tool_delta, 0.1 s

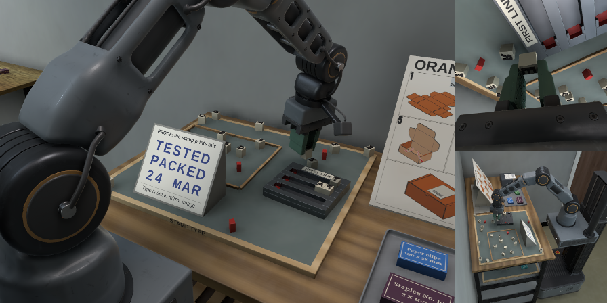R 158 387 750, -8 99 9, -81 -1 -58, 19. Base. Camera 469, 0 47 88, 100 0 0

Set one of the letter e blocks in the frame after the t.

R550506495496498473494 B500500500
